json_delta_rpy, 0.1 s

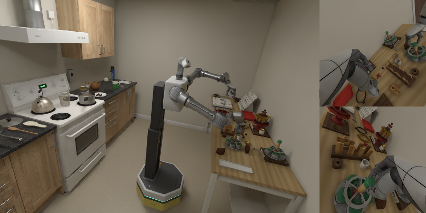R 685 52 995, 0 0 -100, 62 78 0, 21, tips 15 29 134, 25 69 136, 6 65 135, -11 46 60. L 592 395 1241, 0 0 -100, -96 30 0, 17, tips 16 -28 122, 18 -74 124, 7 -47 80, -11 -44 71. Base. Camera 287 -1555 1772, -22 90 -37, 96 28 9

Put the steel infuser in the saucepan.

{"right": {"position": {"x": -3.1, "y": -3.1, "z": 15.4}, "grip": 0.06}}
